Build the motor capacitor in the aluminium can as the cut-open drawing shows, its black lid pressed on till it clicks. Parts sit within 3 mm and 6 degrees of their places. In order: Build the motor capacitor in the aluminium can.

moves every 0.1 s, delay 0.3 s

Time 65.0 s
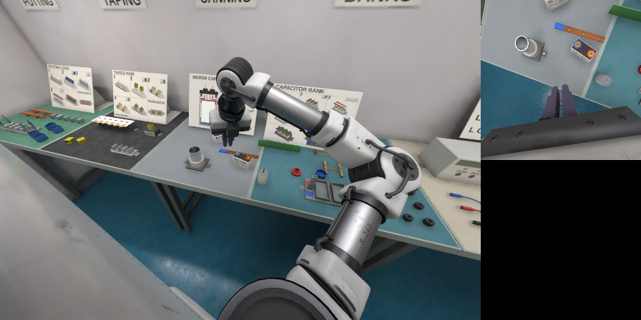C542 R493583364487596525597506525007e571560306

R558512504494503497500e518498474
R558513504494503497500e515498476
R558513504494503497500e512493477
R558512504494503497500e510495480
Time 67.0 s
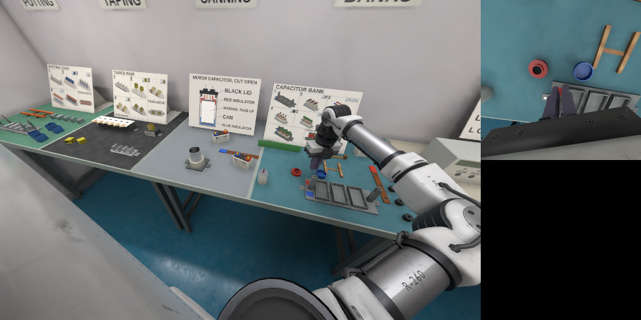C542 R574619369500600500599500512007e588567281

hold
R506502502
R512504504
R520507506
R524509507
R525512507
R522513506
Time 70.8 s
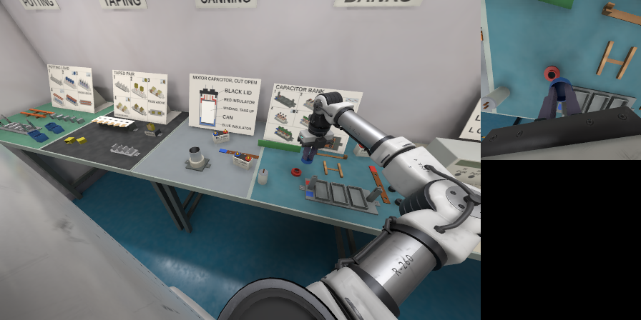C542 R565610376500600500599500516017e583562289

R443496506500496501500
R443498506500496500500e480500526
R442500506500496500500
R442501506500496500500
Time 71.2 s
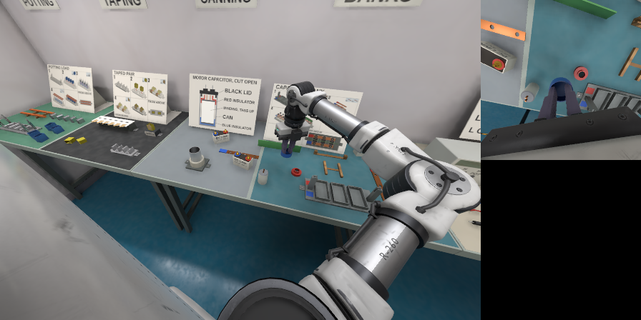C542 R539604379500600500598500522017e575558299

R443500506500496501500
R443499506500496500500
R442500506500496500500
R442500506500496500500
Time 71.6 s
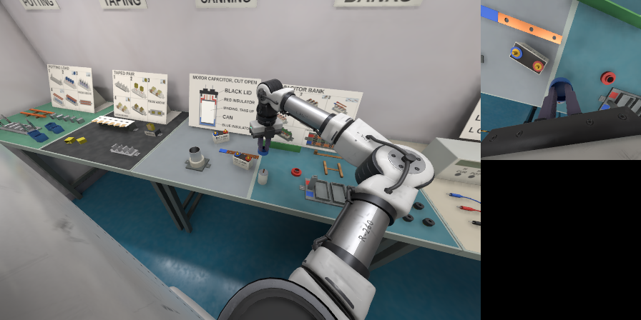C542 R519604381500600500596500527017e568558308

R442500506500497501500
R442499506500497501500
R442500506501497500500
R443500506501497500500
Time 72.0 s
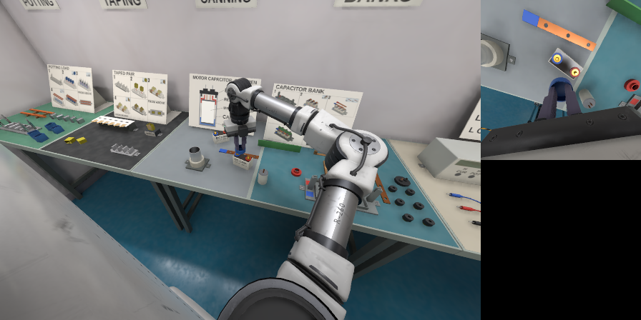C542 R493604384500600500595500533017e551556321

R446500506501497500500
R451499506
R462500504500499500500
R472500503
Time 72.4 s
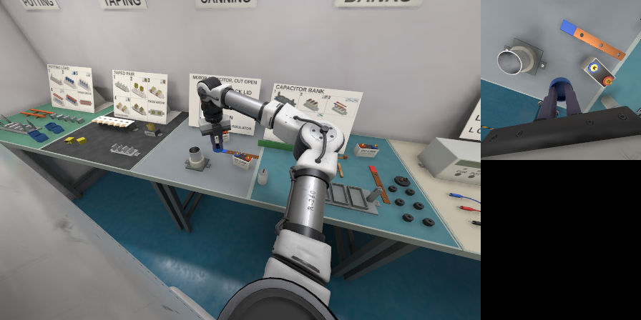C542 R469604387500600500593500536017e534556330

R483500502
R490499501
hold
hold
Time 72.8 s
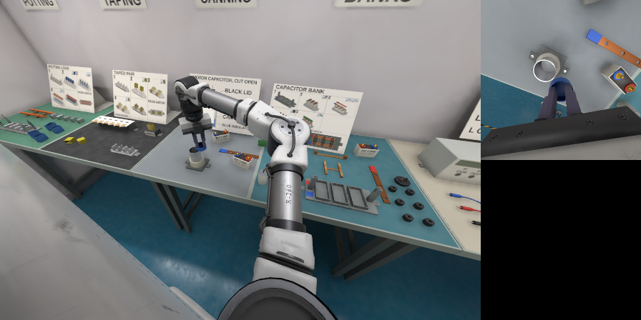C542 R456604389501600500593500538017e524556333

hold
hold
hold
R495500504
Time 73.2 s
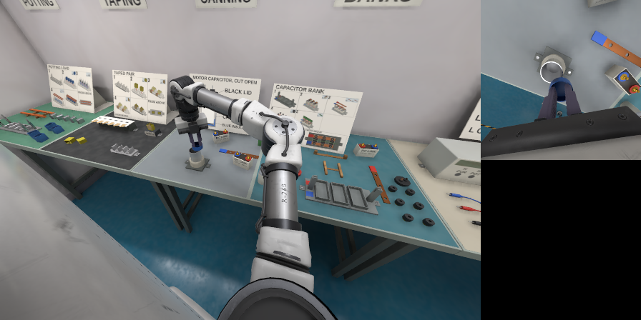C542 R453604389500600500593500538017e521556333

R491501508
R486504511
R486507511
R490510508
R496511503
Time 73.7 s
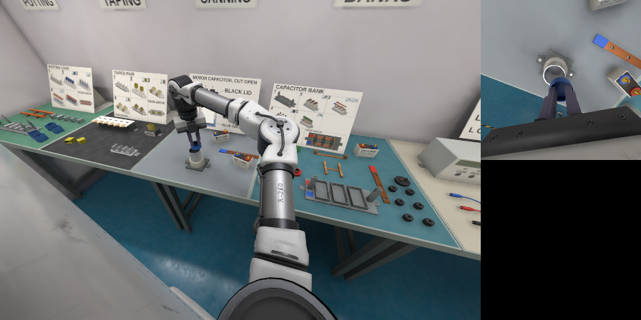C542 R451604391500600500593500538017e519557334

R500510501
R500509500
R500509501
R500510500
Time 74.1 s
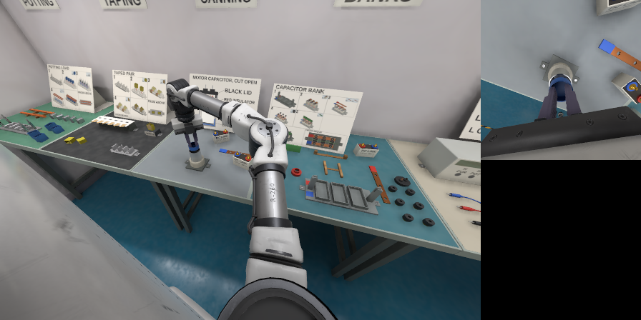C542 R448608394500600499593500538017e514559335

R501512500
R500514500
R500515500
R500515500
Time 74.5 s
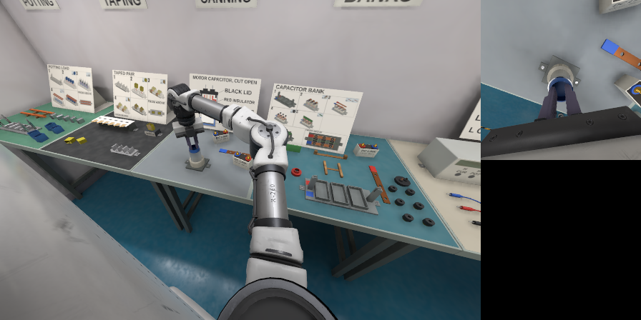C542 R448612394501600500593500538017e514561335

R500512500
R500508500
hold
hold
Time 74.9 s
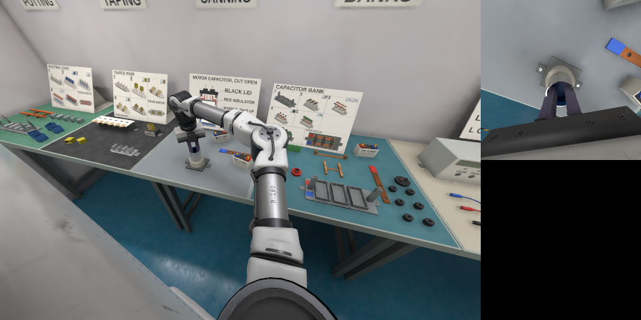C542 R448618394500600500593500538017e515564336

hold
R500500500500500500494
hold
hold
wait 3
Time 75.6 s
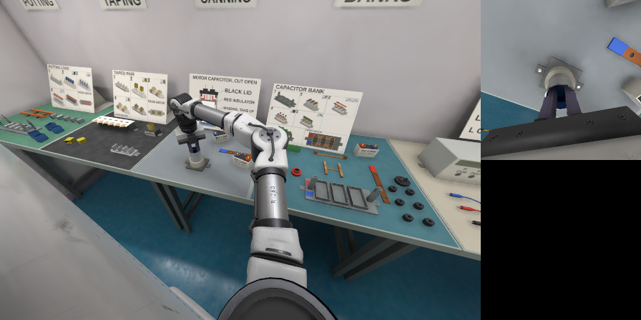C542 R448619394500600500593500538017e515564336

hold
hold
R500494500
R500486500
R502473501
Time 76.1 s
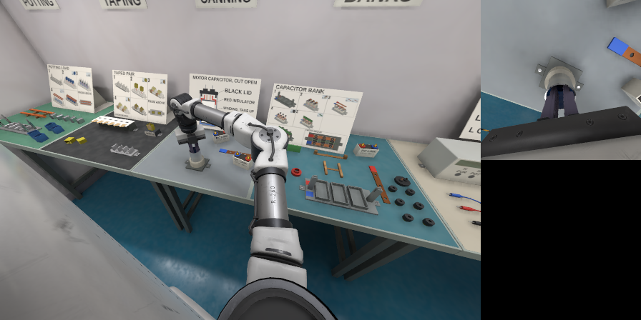C542 R448619394500600500593500538011e515564336

R508466502501500501500
R523473507506504501500
R538487512510508500500
R544497514513511500500
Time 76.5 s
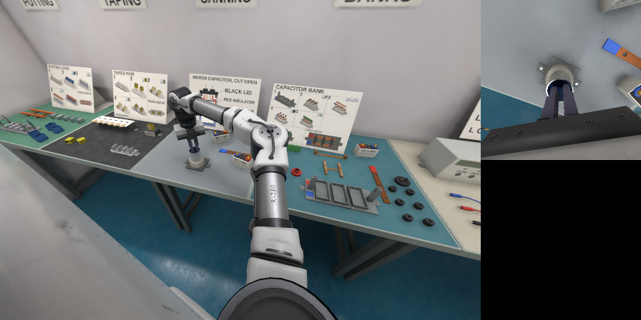C542 R448612394500600500593500538011e515562335

R540499513514512501500
R536499508515512501500
R534499504514512500500e537495484
R532500496514512500500
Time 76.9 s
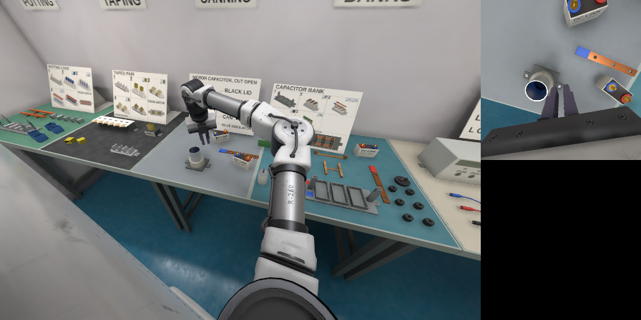C542 R464606399501599517597495524011e531556330

R529499490514512501500
R526498484515511501500
R524499481515511500500
R524500479514512500500e528496480
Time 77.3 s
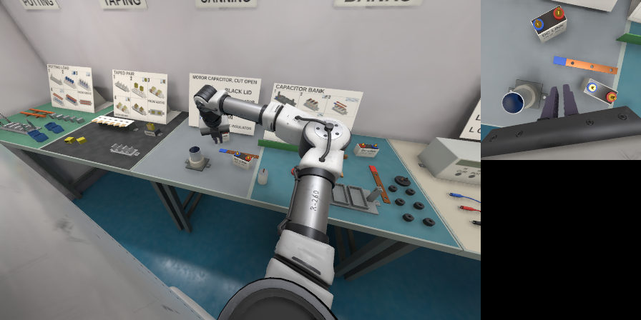C542 R476606399505594534599492508011e542554325

R524500478514512501500e528508483
R525500477514512501500e527509483
R527500476514512500500
R529499474514512500500
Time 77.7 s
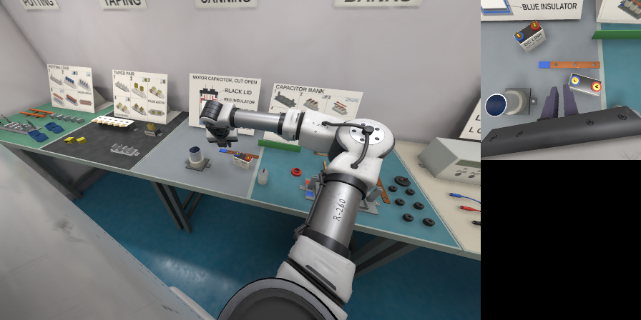C542 R486605391511585551599493490011e555550316

R532500471514511500500
R533503471511509500500
R531506473507506500500
R522511481503503500500
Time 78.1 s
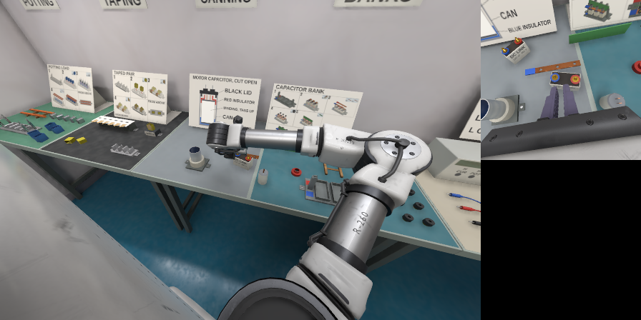C542 R497605380521573565596497472011e565551308

R513514488
R505513495
R502509499
hold
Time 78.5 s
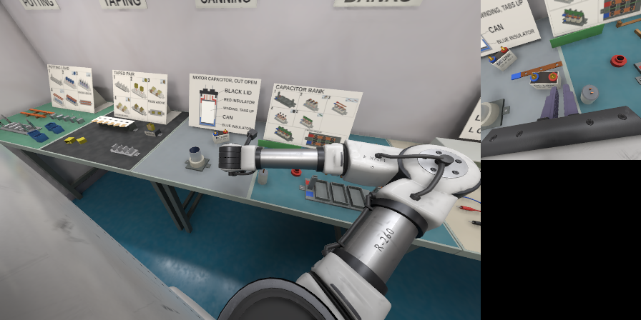C542 R508608371526567570594500465011e574552298

hold
hold
hold
hold
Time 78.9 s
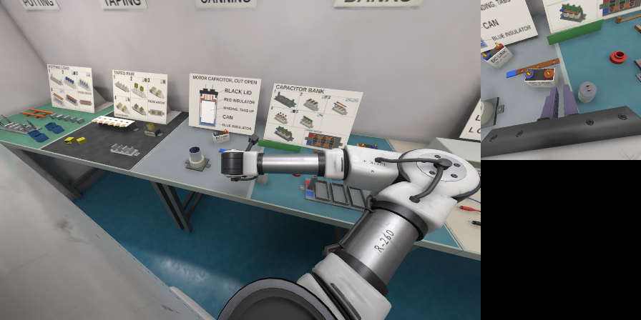C542 R509611370526567570594500465011e575554297

R505500499500500500517
R512501498500499500500
R520501497500498500500
R525502496500497500500
R527503496500496500500
R525505496500496500500
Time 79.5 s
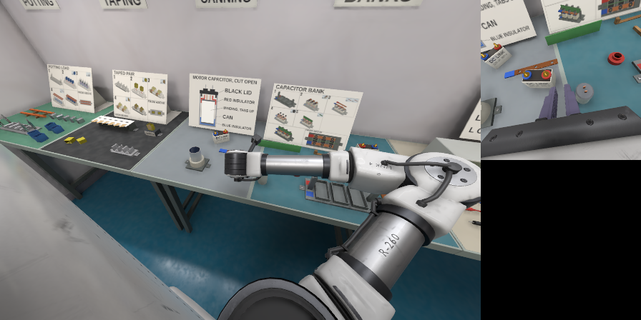C542 R513611369525567570594500467028e579554293

R516509497
R508512498
R502510500500499500500
R501507500e501502499
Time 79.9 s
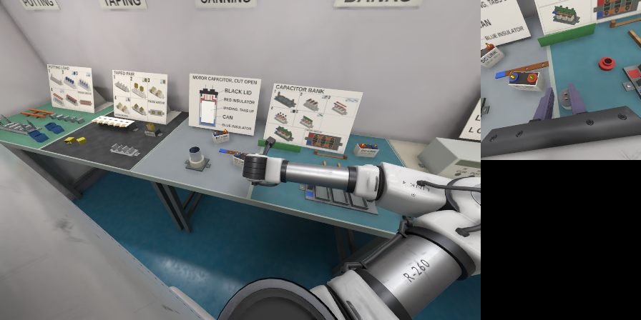C542 R522613367522567571596500471028e585557281

R500503500e500500500
Re499498501
hold
hold
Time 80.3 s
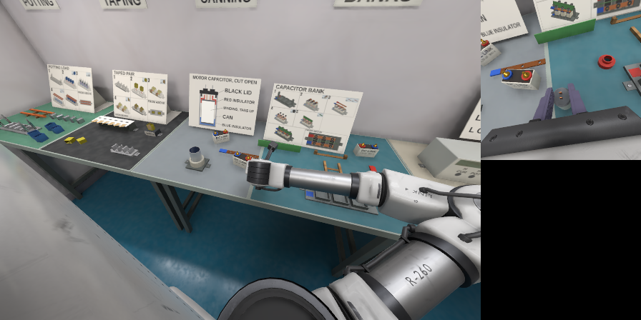C542 R523616367521567572596500472028e586558281

hold
R500501500500500500472
hold
R500500500
hold
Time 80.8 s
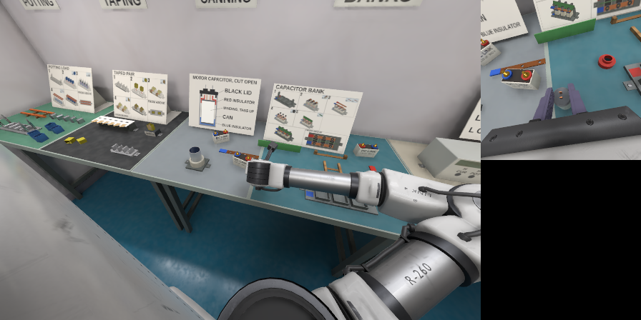C542 R523617367521567572596500472028e586558281

hold
hold
hold
hold
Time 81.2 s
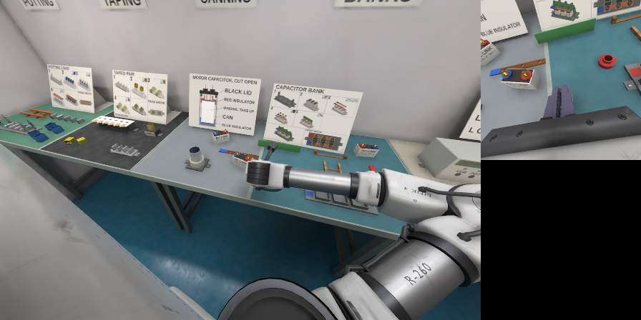C542 R523617367521567572596500472004e586558281

R500494500
R499487501
R493476503500499500500
R486467506500498500500
R477460509500494500500
R470458512500490500500e493497513
R462461515500487500500e492502519
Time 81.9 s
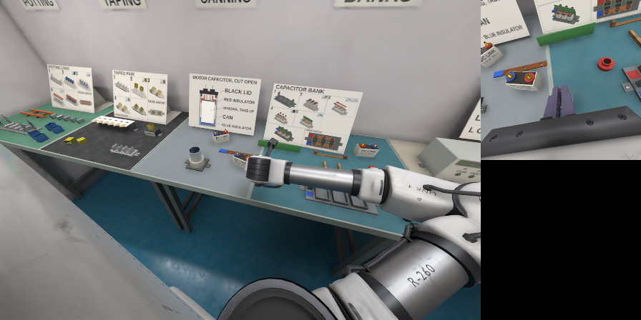C542 R522612368521567572596500472004e585555281

R457468517500485500500
R452477520500484500500
R449485520500484500500
R447493521500484501500
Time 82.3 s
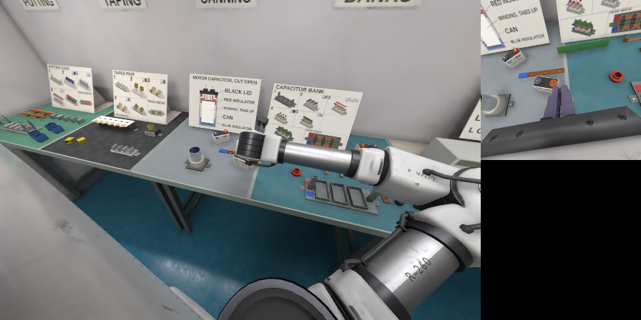C542 R511595373512567573599500484004e582552286

R447497521501485501500
R451500519501488500500
R457501517501491500500
R467501513
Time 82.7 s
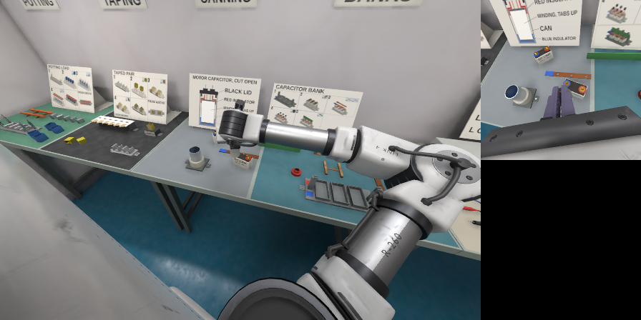C542 R488588382493567574600500509004e571551302

R477501509
R487501505500500500500
R493501503
R497501502
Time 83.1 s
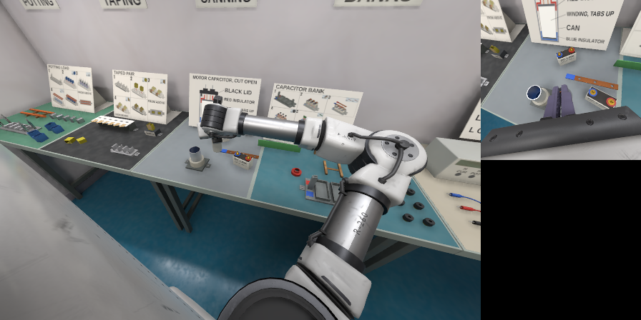C542 R473589388486567573598500519004e563552310

R499500501
hold
hold
hold
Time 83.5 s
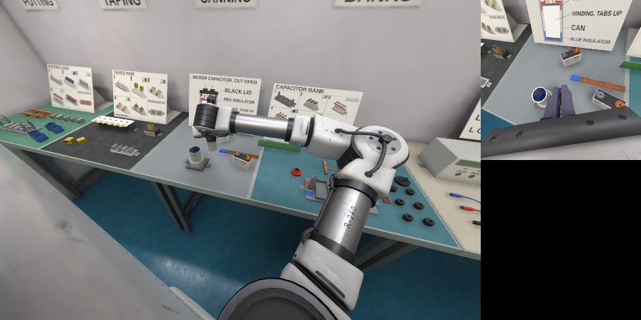C542 R469589390486567573598500519004e560552313

R494500501
R487500503
R478500506
R473500508
R469499508e473495516
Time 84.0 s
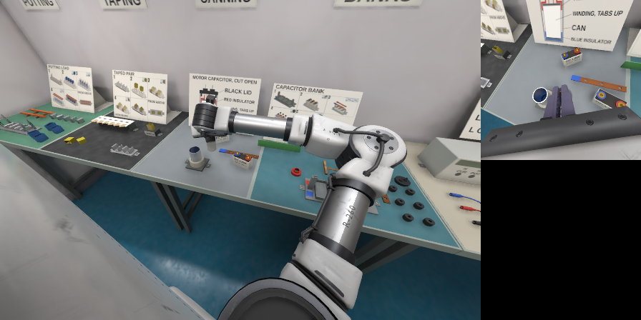C542 R467589391486567573598500519004e558552315

R469499508
R470500508
R472502507
R481506505
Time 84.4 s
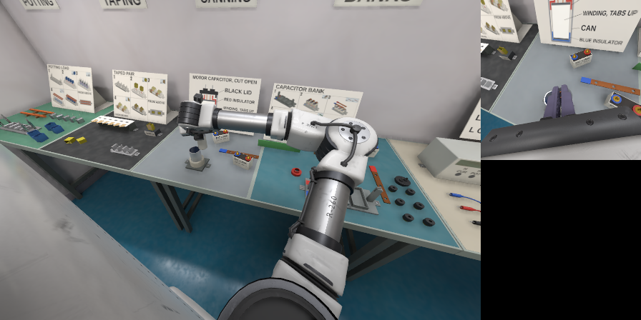C542 R456589394486567573598500519004e550551320

R491509502
R499510501
R500509500
R500510500
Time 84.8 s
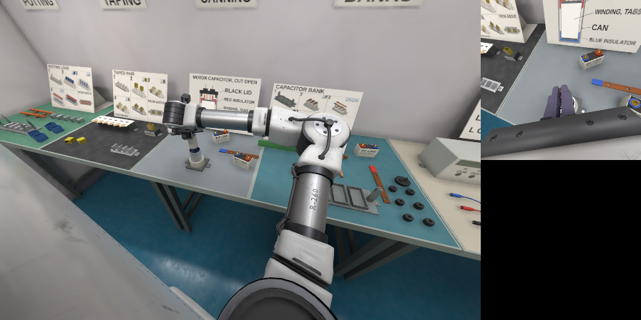C542 R447591397486567573598500519004e540552326

R500511499
R500517499
R500523500
R500525500
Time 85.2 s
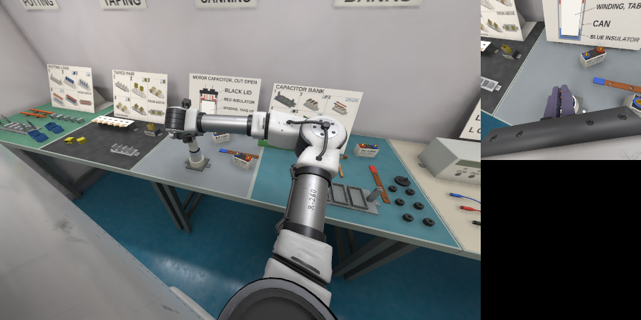C542 R447595397486567573598500519004e540553326

R501521500
R501515500
R500509500
R500504500
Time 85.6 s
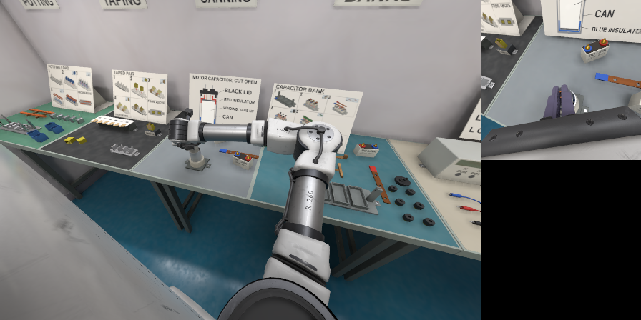C542 R447604397486567573598500519004e540557327

R500501500
hold
hold
hold
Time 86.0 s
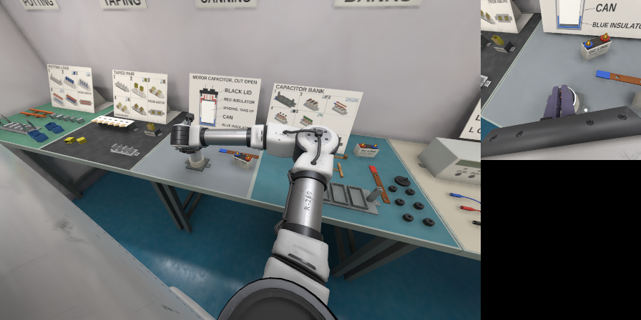C542 R447607397486567573598500519004e541560328

R500500500
R501502499
R501504499
R501505499
R500506500
R500506500
R500506500
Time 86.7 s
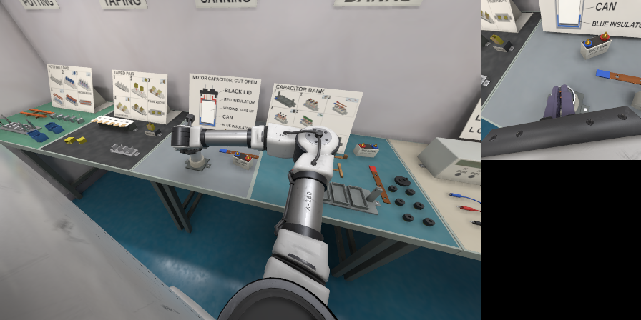C542 R447608396486567573598500519004e541560328

R500506500
R500506500
R500506500
R500506499
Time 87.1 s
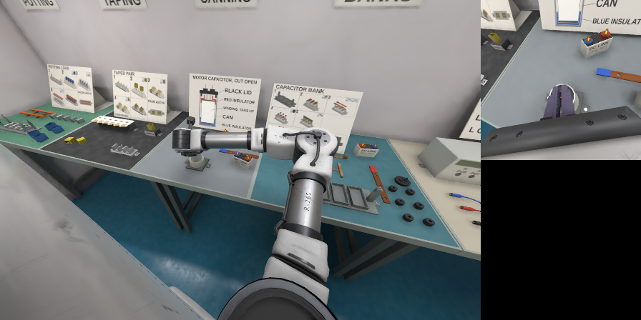C542 R447611397486567573598500519004e541562328

R500506499
R500505500e500500500
R500506500
R500500500
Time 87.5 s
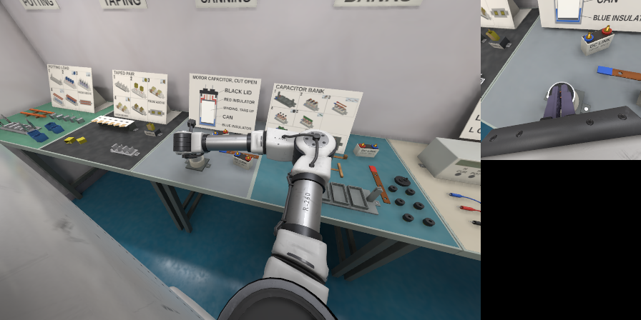C542 R447613396486567573598500519004e541563329

hold
hold
hold
hold
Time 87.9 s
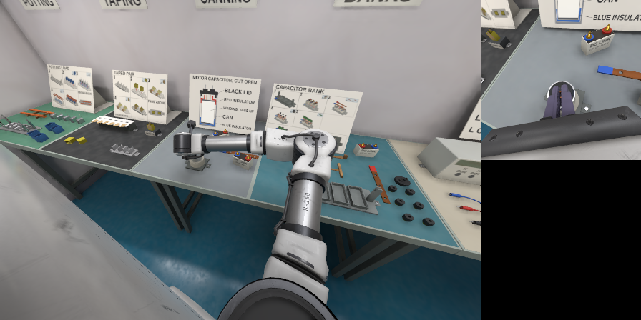C542 R447613396486567573598500519004e541563329

hold
R501500501500500500510
R501500501500500500505
hold
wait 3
